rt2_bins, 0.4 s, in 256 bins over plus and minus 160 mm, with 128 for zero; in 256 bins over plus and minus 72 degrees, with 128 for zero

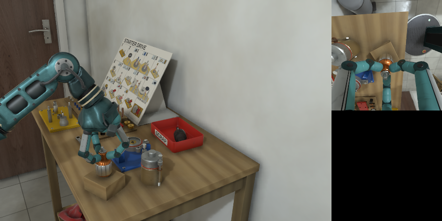R 433 -53 91, 0 0 -100, -80 59 0, 16, tips 0 -19 136, 12 7 136, -14 8 136. Base. Camera 187 -659 494, 54 75 -39, 81 -58 2

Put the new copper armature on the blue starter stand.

0 128 128 138 128 128 128 253 128 128 128 128 128 128 128 128 128 128 128 128
